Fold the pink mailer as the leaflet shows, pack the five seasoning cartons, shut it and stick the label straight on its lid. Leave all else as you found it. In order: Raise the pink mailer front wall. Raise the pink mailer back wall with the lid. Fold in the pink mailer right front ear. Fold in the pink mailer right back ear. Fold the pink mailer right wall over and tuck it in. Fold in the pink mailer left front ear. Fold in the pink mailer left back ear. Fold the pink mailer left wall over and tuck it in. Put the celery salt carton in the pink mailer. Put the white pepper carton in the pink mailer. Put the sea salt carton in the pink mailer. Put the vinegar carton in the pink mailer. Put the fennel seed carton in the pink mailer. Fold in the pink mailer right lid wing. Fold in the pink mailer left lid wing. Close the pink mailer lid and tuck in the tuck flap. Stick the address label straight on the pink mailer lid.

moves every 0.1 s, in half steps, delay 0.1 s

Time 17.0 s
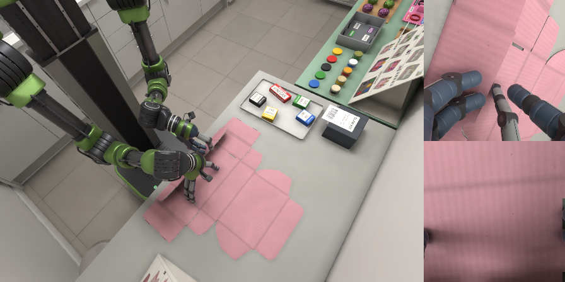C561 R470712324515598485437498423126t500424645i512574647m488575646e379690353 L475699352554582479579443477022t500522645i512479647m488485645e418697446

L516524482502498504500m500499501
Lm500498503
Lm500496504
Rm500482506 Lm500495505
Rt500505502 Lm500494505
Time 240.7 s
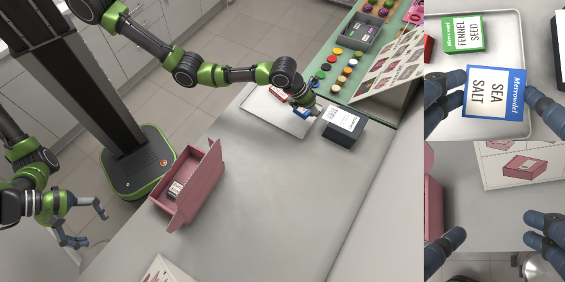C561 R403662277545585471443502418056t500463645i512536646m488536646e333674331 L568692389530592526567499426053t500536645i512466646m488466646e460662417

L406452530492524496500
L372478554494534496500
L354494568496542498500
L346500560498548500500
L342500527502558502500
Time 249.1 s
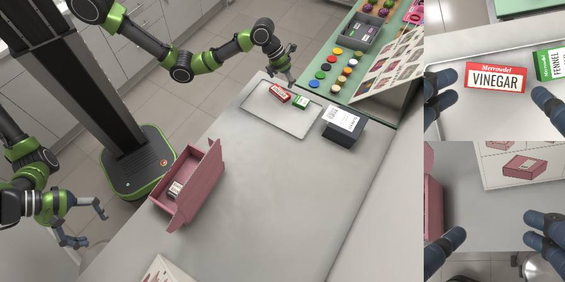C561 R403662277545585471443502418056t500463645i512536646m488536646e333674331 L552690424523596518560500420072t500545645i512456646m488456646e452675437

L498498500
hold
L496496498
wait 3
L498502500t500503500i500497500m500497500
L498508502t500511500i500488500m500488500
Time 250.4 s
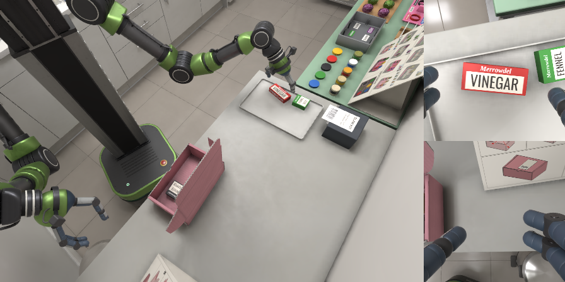C561 R403662277545585471443502418056t500463645i512536646m488536646e333674331 L552693424523596517559500419109t500564645i512437646m488437647e451676437

L500520500
L498520500
L498518500
L498518502
L498520502
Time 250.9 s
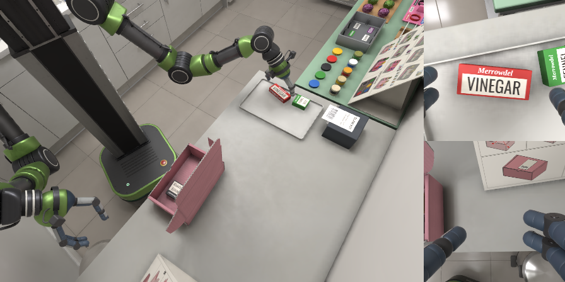C561 R403662277545585471443502418056t500463645i512536646m488536646e333674331 L553698424523596517559500419110t500564645i512437646m488437647e450677437

L496520502500502500500
L496520500
L498520500
L498520500
L498520500
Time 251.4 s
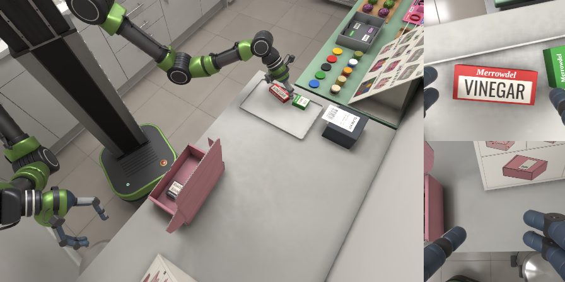C561 R403662277545585471443502418056t500463645i512536646m488536646e333674331 L553703424523596517558500419110t500564645i512437646m488437647e448678438

L498518500
L498518500
L496518500
L496516502
L498512502
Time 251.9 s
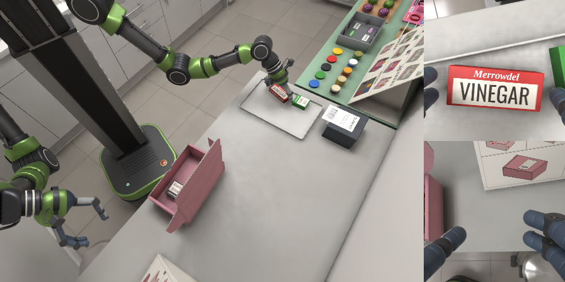C561 R403662277545585471443502418056t500463645i512536646m488536646e333674331 L553707424523596517558500419110t500564645i512437646m488437647e447679438

L498506502
hold
hold
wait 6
L496498502t500494500i500505500m500505500
L496500502
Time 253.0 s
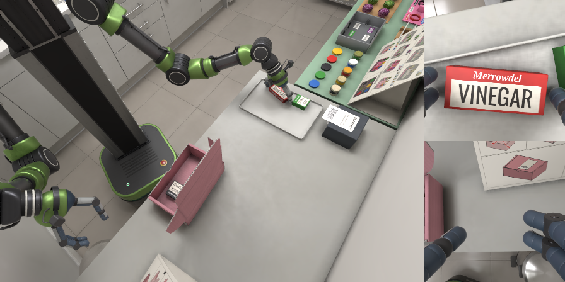C561 R403662277545585471443502418056t500463645i512536646m488536646e333674331 L553709424524596517558500419110t500564645i512437646m488437647e447679438

Lt500494500i500506500m500505500
L498500500t500494500i500506500m500505500
L498500500t500494500i500506500m500505500
Lt500494500i500506500m500505500
Lt500499500i500501500m500505500
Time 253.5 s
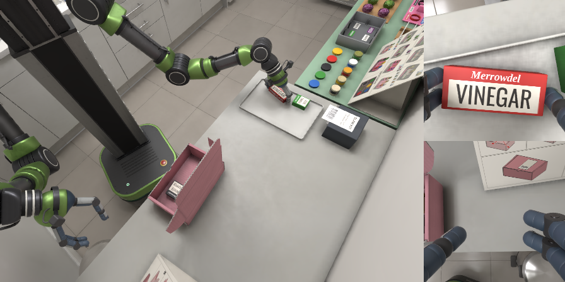C561 R403662277545585471443502418056t500463645i512536646m488536646e333674331 L553709424524596517558500419091t500554645i512446646m488446647e446680438

Lt500497500i500503500m500502500
Lt500491501i500507501m500505501
Lt500485501i500511501m500509501
L498496500t500484501i500512501m500511501
L498494500t500484500i500513501m500512501
L498486500
L496474502
L496456502
L496442502
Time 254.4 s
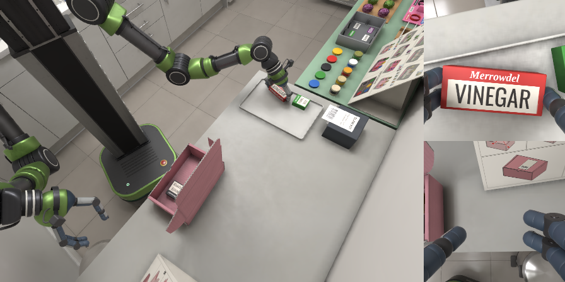C561 R403662277545585471443502418056t500463645i512536646m488536646e333674331 L553707424523596517558500419090t500553645i512446647m488446647e447679438

L498436500
L498438500
L498456500
hold
hold
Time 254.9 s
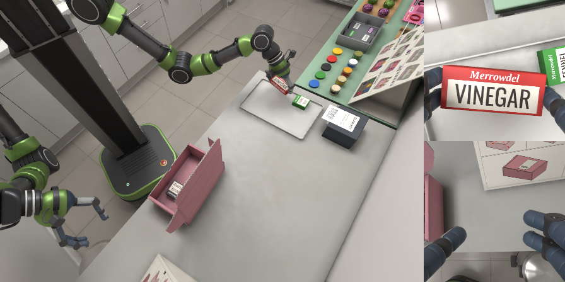C561 R403662277545585471443502418056t500463645i512536646m488536646e333674331 L553696424524596517558500419090t500553645i512446647m488446647e450677438

hold
hold
L496464500500502498500
L486438494500508496500
L450438468498522494500
L408462440498538496500
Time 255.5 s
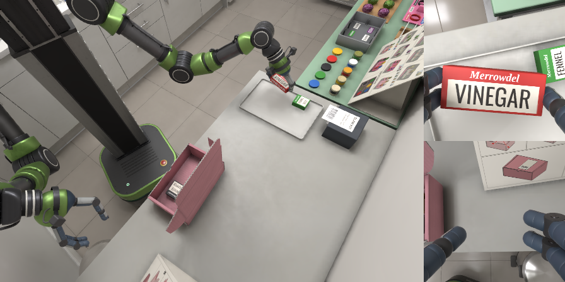C561 R403662277545585471443502418056t500463645i512536646m488536646e333674331 L552692424525596516557499418090t500553645i512446647m488446647e451676438

L378484418498550496500
L366492410498556498500
L364496408498558498500
L362498408500560498500
L362500408500564496500
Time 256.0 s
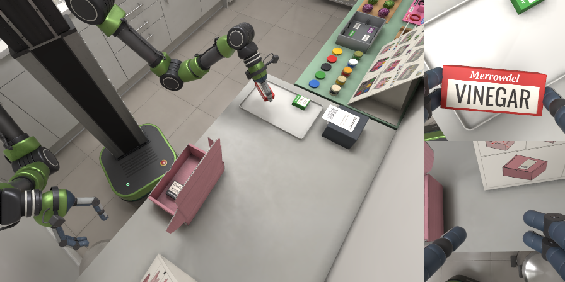C561 R403662277545585471443502418056t500463645i512536646m488536646e333674331 L530687408532595505526497404090t500553645i512446647m488446647e438685435

L362498408498566494500
L364498408498570492500
L364498408500572492500
L368496404502572492500
L372496398504570494500
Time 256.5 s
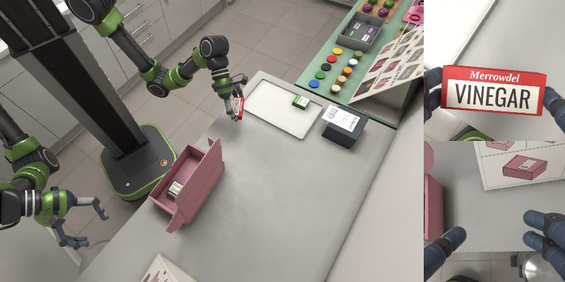C561 R403662277545585471443502418056t500463645i512536646m488536646e333674331 L499686386536592487473497404090t500553645i512446647m488446647e421692432

L376494392504552496500
L382492386502534500500
L392492378
L402492370
L418492360
